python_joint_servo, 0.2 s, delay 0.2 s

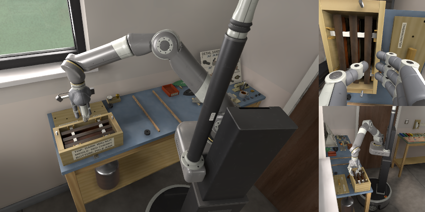R joints -57 46 22 74 -38 75 36, 283 618 146, -2 -1 -100, 92 39 -2, 17, tips 0 -21 176, 30 19 178, 0 19 178, -30 19 178. Torso joints 820. Base. Camera -500 416 866, 75 -17 -63, -13 -99 11
arm.servo_j([-0.989, 0.802, 0.382, 1.297, -0.659, 1.317, 0.631])
arm.gripper.move(0.017)
arm.move_thumb(0.000, -0.021, 0.176)
arm.move_index(0.030, 0.019, 0.178)
arm.move_middle(0.000, 0.019, 0.178)
arm.move_ring(-0.030, 0.019, 0.178)
torso.move(0.820)
base.move(0.000, 0.000, 0.000)

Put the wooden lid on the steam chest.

arm.servo_j([-0.974, 0.988, 0.327, 0.961, -0.717, 1.460, 0.443])
arm.move_thumb(0.000, -0.022, 0.176)
arm.move_middle(0.000, 0.019, 0.179)
